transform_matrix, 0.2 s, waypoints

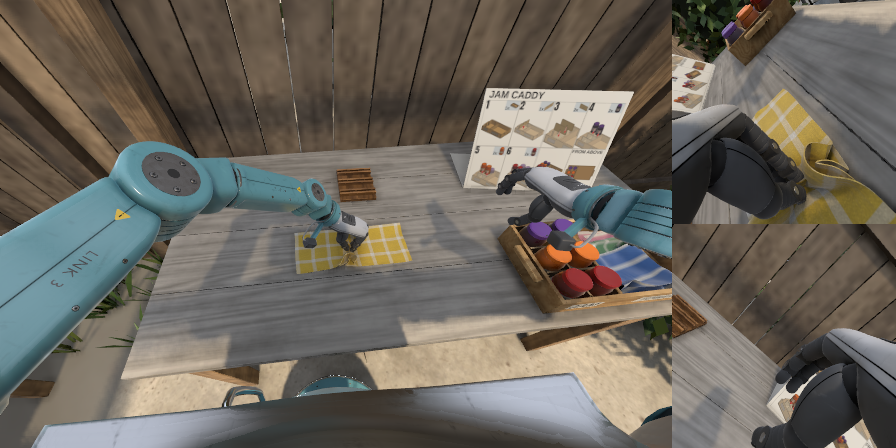R 429 -386 1023, 34 1 -94, 94 1 34, 50, tips 15 14 124, 21 79 125, 4 79 125. L 479 -80 817, 0 -2 -100, -1 100 -2, 0, tips 14 -33 125, 21 -45 124, 3 -47 125. Base. Camera 128 -6 1394, 60 -5 -80, -8 -100 0
right matrix: -0.007 0.940 0.341 0.429 1.000 0.006 0.006 -0.386 0.003 0.341 -0.940 1.023; gripper: 0.050; thumb: 0.015 0.014 0.124; index: 0.021 0.079 0.125; middle: 0.004 0.079 0.125
left matrix: -1.000 -0.010 -0.002 0.479 -0.010 1.000 -0.020 -0.080 0.003 -0.020 -1.000 0.817; gripper: 0.000; thumb: 0.014 -0.033 0.125; index: 0.021 -0.045 0.124; middle: 0.003 -0.047 0.125
base: 0.000 0.000 0.000

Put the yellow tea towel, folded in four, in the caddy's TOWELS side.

right middle: 0.004 0.080 0.125
left matrix: -1.000 -0.011 -0.004 0.479 -0.011 1.000 -0.021 -0.079 0.004 -0.021 -1.000 0.821; thumb: 0.019 -0.068 0.109; index: 0.018 -0.026 0.113; middle: 0.006 -0.035 0.119
